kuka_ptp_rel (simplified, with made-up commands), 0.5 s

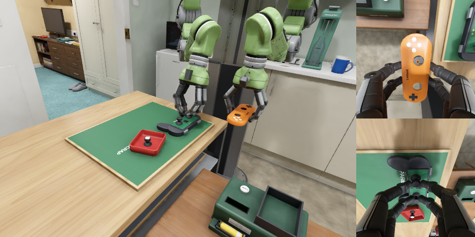R joints -32 -24 49 91 122 130 79, 425 -33 63, 27 -4 -96, 13 99 0, 15, tips 18 -14 147, 18 16 147, -18 13 146, -18 -10 146. L joints -12 -49 80 79 124 143 -142, 367 138 79, 0 0 -100, -13 -99 0, 49, tips 18 32 146, 18 -33 146, -18 -33 146, -18 33 146. Torso joints 767. Base. Camera 970 197 346, -80 -38 -47, -46 89 6

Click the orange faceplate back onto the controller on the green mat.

R: PTP_REL {A1 -0.09, A2 0.00, A3 0.02, A4 -0.03, A5 -0.02, A6 0.00, A7 0.09}
R: GRIP(0.2)
R: SET_thumb({thumb_x 0.0, thumb_y 2.7, thumb_z -1.1})
R: SET_index({index_x 0.0, index_y -3.3, index_z -1.3})
R: SET_middle({middle_x 0.0, middle_y -3.8, middle_z -1.8})
R: SET_ring({ring_x 0.0, ring_y 4.2, ring_z -1.8})
L: GRIP(34.3)
